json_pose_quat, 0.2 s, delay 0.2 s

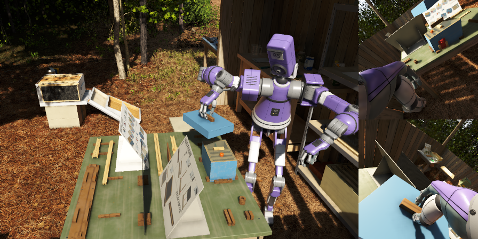R 513 -407 336, 0 1 -100, 67 -74 0, 14, tips 14 33 124, 24 62 125, 5 62 125, -10 43 56. L 605 117 178, 0 0 -100, -45 89 0, 32, tips 15 -23 124, 24 -70 126, 6 -70 126, -10 -40 66. Base. Camera 1895 -265 988, -88 -19 -44, -22 98 1
{"right": {"position": [0.513, -0.407, 0.336], "rotation": [0.003, -0.933, -0.361, -0.002], "gripper": 0.014, "thumb": [0.014, 0.033, 0.124], "index": [0.024, 0.062, 0.125], "middle": [0.005, 0.062, 0.125], "ring": [-0.010, 0.043, 0.056]}, "left": {"position": [0.605, 0.117, 0.178], "rotation": [0.001, 0.234, -0.972, 0.000], "gripper": 0.032, "thumb": [0.015, -0.023, 0.124], "index": [0.024, -0.070, 0.126], "middle": [0.006, -0.070, 0.126], "ring": [-0.010, -0.040, 0.066]}, "base": [0.000, 0.000, 0.000]}

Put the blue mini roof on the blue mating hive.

{"right": {"position": [0.516, -0.354, 0.270], "rotation": [0.009, -0.973, -0.232, -0.008], "gripper": 0.000, "thumb": [0.017, 0.061, 0.112], "index": [0.022, 0.047, 0.120], "middle": [0.005, 0.048, 0.118], "ring": [-0.010, 0.042, 0.056]}, "left": {"position": [0.604, 0.117, 0.178], "index": [0.024, -0.071, 0.126], "ring": [-0.010, -0.041, 0.066]}}
